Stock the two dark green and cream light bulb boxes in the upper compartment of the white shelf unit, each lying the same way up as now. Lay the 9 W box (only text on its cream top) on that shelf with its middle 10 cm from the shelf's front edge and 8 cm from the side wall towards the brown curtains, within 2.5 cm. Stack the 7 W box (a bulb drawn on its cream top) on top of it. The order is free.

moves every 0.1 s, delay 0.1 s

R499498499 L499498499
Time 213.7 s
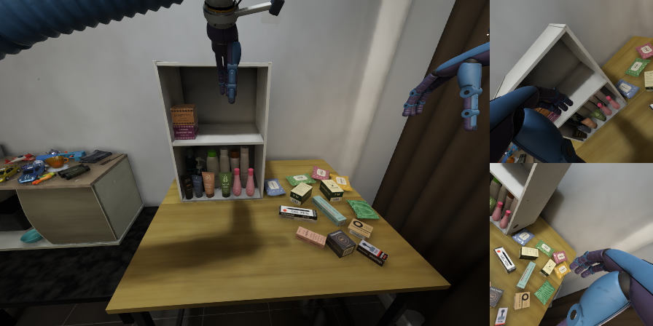C527 R612525356500600500493500600116t515473639i523611642m506611642r489611637e687545266 L492515372500600500507500400116t515527639i523389642m506389642r490388637e379497315

R497502501t500503501i500496500m500496500r500496500 L495498496
R493508505t500506502i500493500m500493500r500493500 L490499493
R488517511501498499500t500509502i500490500m500490500r500490500 L483499488
R483526517503496498500t500510501i500490500m500490500r500490500 L476498483
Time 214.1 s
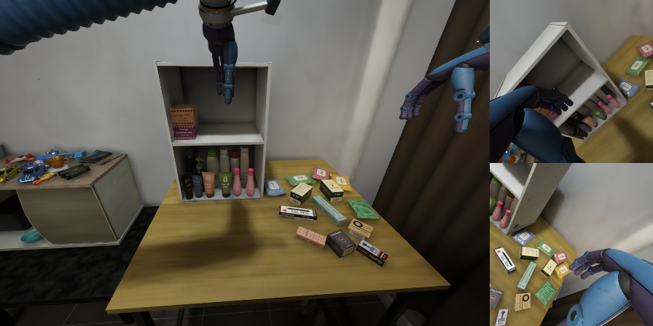C527 R610528358500600500492500600113t515478640i523605642m506605642r489606637e686545267 L490515371500600500507500400116t515527639i523389642m506389642r490388637e377497314

R480533522504494496500t500509503i500490500m500489500r500490500 L469498478
R478537524506491495500i500495500m500495500r500495500 L464498474e469507481
R476541525507489494500t500505500i500495500m500495500r500495500 L461498473e467506477
R477541525508488494500t500505501i500499500m500499500r500496500 L461498472
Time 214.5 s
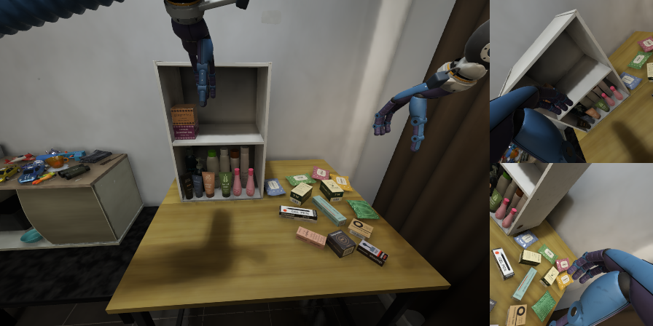C527 R602544369506600507481495598092t515488643i523594642m506595642r490595637e686548270 L477515361500600500507500400116t515527639i523389642m506389642r490388637e365500307

R476541526508487494500t500506502i500497500m500498500 L465498474
R477542526508488494500t500500499i500498500m500498500 L471499479
R476542526508488494500t500501501m500499500e497509512 L478499484
R477542526508488494500t500505501i500496500m500497500e495508514 L484499489
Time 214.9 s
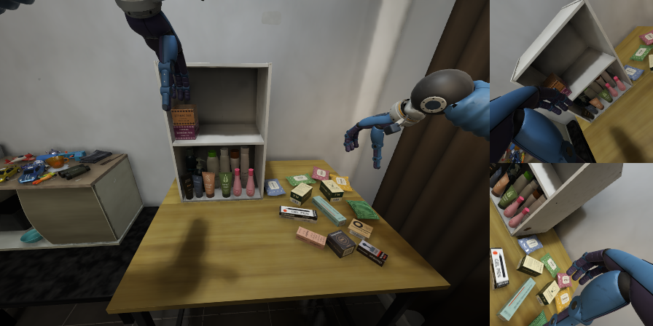C527 R593562381513597519463487592086t515490644i523591642m506592642r490592637e685552275 L463515352500600500507500400116t515527639i523389642m506389642r490388637e353503297

R477542526508487494500t500502497i500499500m500499500e494509515 L491498493
R477542526508487494500t500500499i500498500m500499500
R477541526509488494500t500505499i500496500m500498500 L499497498
R477544526508488494500t500500498i500501500m501500500
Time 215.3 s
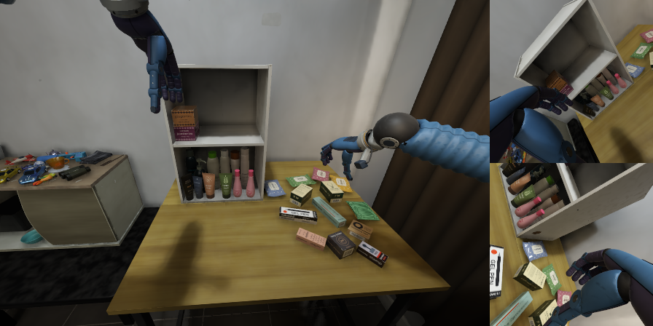C527 R583582394517593533445481581081t515493643i523589642m506590642r490592637e682556281 L460516350500600500507500400116t515527639i523389642m506389642r490388637e349505294

R477542527508488494500m500501500 L498499499
R477541527508488494500m500501500e489514522
R477541526508487494500t500499500e488515522
R477541526509487494500e486518523
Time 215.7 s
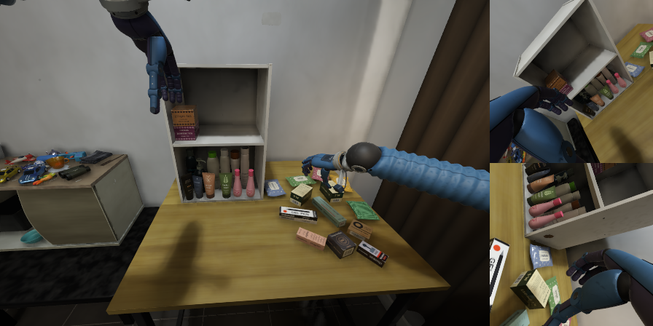C527 R574600406518587546430479568082t515493641i523590642m506590642r490592637e678562290 L460516349500600500507500400116t515527639i523389642m506389642r490388637e349505294

R479539524508489494500e487516522
R482534521507490495500
R486526517505492496500
R490516511504495497500
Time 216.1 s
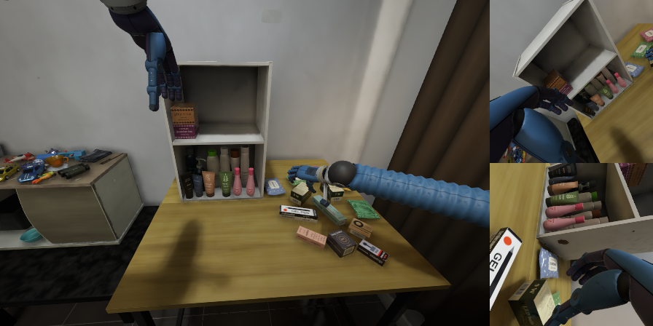C527 R565616417516580557418479553083t515492641i523590642m506590642r490592637e673568298 L460515349500600500507500400116t515527639i523389642m506389642r490388637e350504294

R494507505503497499500
R498502501
hold
hold
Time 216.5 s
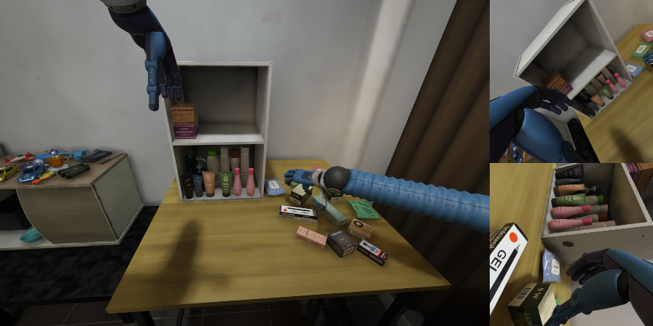C527 R563619419515578561416479549083t515492641i523590642m506590642r490592637e671571301 L460515349500600500507500400116t515527639i523389642m506389642r490388637e350504294

hold
hold
hold
R499496498 L498497498
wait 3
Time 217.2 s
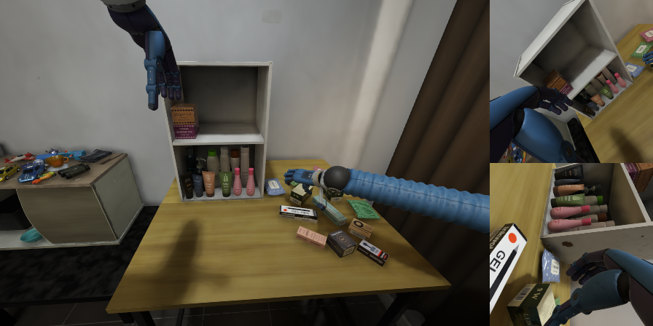C527 R563619419515578561416478549083t515492641i523590642m506590642r490592637e671571301 L460515349500600500507500400116t515527639i523389642m506389642r490388637e349504294

R501503502500500499500
R504510506
R507519510
R509524511
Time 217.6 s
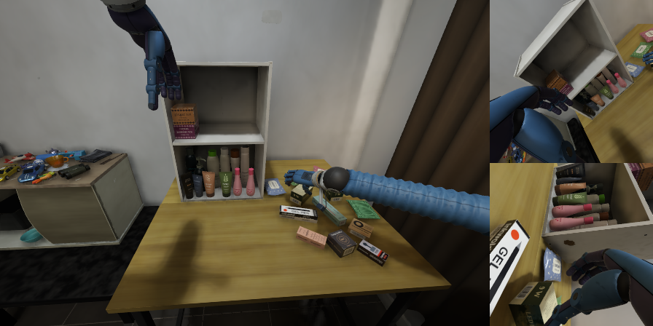C527 R564621421516578560416479549083t515492641i523590642m506590642r490592637e671571301 L460515349500600500507500400116t515527639i523389642m506389642r490388637e349504294

R509525510
R508521508500500500500 L499498498
R506516506
R504510504
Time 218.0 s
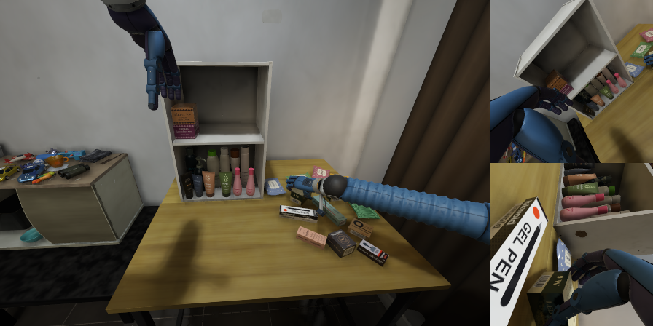C527 R568632425516578560416479549083t515492641i523590642m506590642r490592637e670576301 L460515349500600500507500400116t515527639i523389642m506389642r490388637e349504294

R502505501
hold
hold
R499497499t500501500i500498500m500498500r500498500
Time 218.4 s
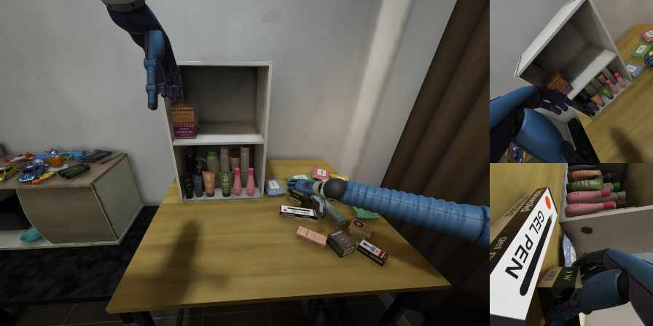C527 R570636426516578560416479549083t515492641i523590642m506590642r490592637e670577301 L460514349500600500507500400116t515527639i523389642m506389642r490388637e349504294

Rt500504501i500495500m500495500r500495500
Rm500495500r500495500
Rt500504501i500495500m500495500r500495500
Ri500495500m500495500r500495500
Rt500503500i500495500m500495500r500495500
